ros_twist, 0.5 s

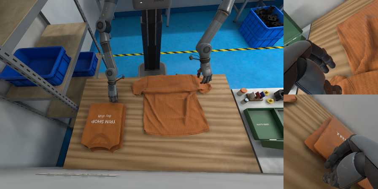R 677 -310 34, 20 -1 -98, 98 -1 20, 9, tips 17 34 123, 25 59 125, 6 60 125, -14 60 121. L 580 346 137, -1 -1 -100, -95 -32 1, 38, tips 17 -19 123, 26 -74 125, 6 -74 125, -15 -74 121. Base. Camera 1143 -27 957, -48 -7 -87, -1 100 -8

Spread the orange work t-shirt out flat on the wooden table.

right_twist: {linear: {x: -0.043, y: 0.005, z: 0.024}, angular: {x: 0.01, y: 0.01, z: 0.01}}
right_gripper: {position: 0.013}
right_thumb: {thumb_x: 0.000, thumb_y: -0.003, thumb_z: 0.000}
right_index: {index_x: 0.000, index_y: 0.000, index_z: 0.000}
right_middle: {middle_x: 0.000, middle_y: 0.000, middle_z: 0.000}
right_ring: {ring_x: 0.000, ring_y: 0.003, ring_z: 0.000}
left_twist: {linear: {x: -0.011, y: 0.007, z: 0.019}, angular: {x: 0.01, y: 0.01, z: 0.05}}
left_gripper: {position: 0.037}
left_thumb: {thumb_x: 0.000, thumb_y: 0.001, thumb_z: 0.002}
left_index: {index_x: 0.000, index_y: 0.000, index_z: 0.000}
left_middle: {middle_x: 0.000, middle_y: 0.000, middle_z: 0.000}
left_ring: {ring_x: 0.000, ring_y: 0.000, ring_z: 0.000}
cmd_vel: {linear: {x: 0.000, y: 0.000}, angular: {z: 0.000}}
